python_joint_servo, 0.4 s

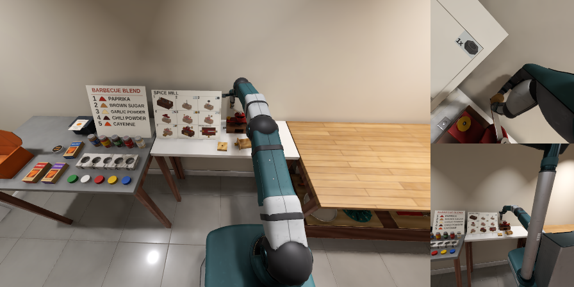R joints -4 64 37 38 0, 861 67 162, 7 1 -100, 100 6 7, 9, tips 15 29 124, 15 62 125, 7 45 63. Torso joints 658. Base. Head 0 49. Camera 18 173 747, 66 0 -75, 0 -100 0
arm.servo_j([-0.065, 1.118, 0.654, 0.657, 0.004])
arm.gripper.move(0.009)
arm.move_thumb(0.015, 0.029, 0.124)
arm.move_index(0.015, 0.062, 0.125)
arm.move_middle(0.007, 0.045, 0.063)
torso.move(0.658)
base.move(0.000, 0.000, 0.000)
head.move(0.002, 0.855)

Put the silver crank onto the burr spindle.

arm.servo_j([-0.065, 1.119, 0.652, 0.658, 0.004])
arm.gripper.move(0.022)
arm.move_thumb(0.015, 0.020, 0.124)
arm.move_index(0.015, 0.072, 0.126)
arm.move_middle(0.007, 0.043, 0.066)
head.move(0.001, 0.853)
